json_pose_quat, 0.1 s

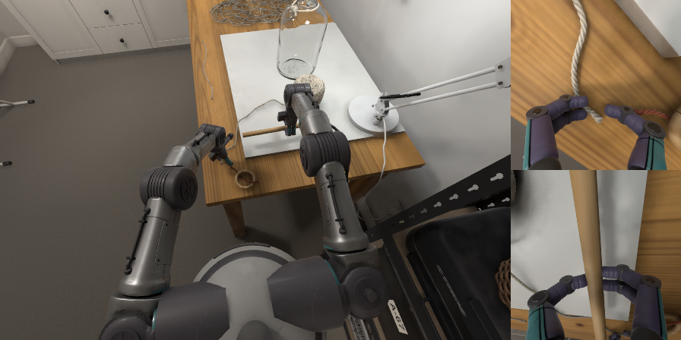R 494 -211 817, 14 0 -99, -99 -2 -14, 11, tips 0 -12 84, 8 10 84, -8 10 84. L 452 18 750, 11 -8 -99, -79 -62 -4, 15, tips 0 14 84, 8 -12 85, -8 -13 85. Camera 44 -13 1413, 47 -9 -88, -19 -98 0
{"right": {"position": [0.494, -0.211, 0.817], "rotation": [0.049, -0.712, 0.698, -0.052], "gripper": 0.011, "thumb": [0.000, -0.012, 0.084], "index": [0.008, 0.010, 0.084], "middle": [-0.008, 0.010, 0.084]}, "left": {"position": [0.452, 0.018, 0.750], "rotation": [0.012, 0.897, -0.437, 0.069], "gripper": 0.015, "thumb": [0.000, 0.014, 0.084], "index": [0.008, -0.012, 0.085], "middle": [-0.008, -0.013, 0.085]}}

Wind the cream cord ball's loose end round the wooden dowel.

{"right": {"gripper": 0.000, "thumb": [0.000, -0.003, 0.077], "index": [0.008, 0.001, 0.080], "middle": [-0.008, 0.001, 0.079]}, "left": {"position": [0.452, 0.018, 0.752], "rotation": [0.012, 0.899, -0.433, 0.069], "gripper": 0.016, "index": [0.008, -0.013, 0.084]}}
